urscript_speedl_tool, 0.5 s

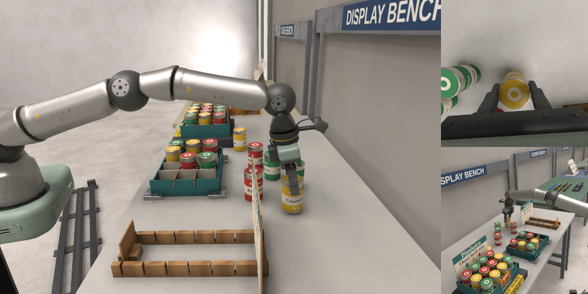R 166 372 666, 18 98 -1, -8 0 -100, 51. Base. Camera 449, -2 36 93, 100 5 0

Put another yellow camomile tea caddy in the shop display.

speedl(in_tool([-0.040, -0.026, -0.160, 0.05, 0.00, -0.31]), a=5)
rq_move(161)
set_base([0.000, 0.000, 0.000])
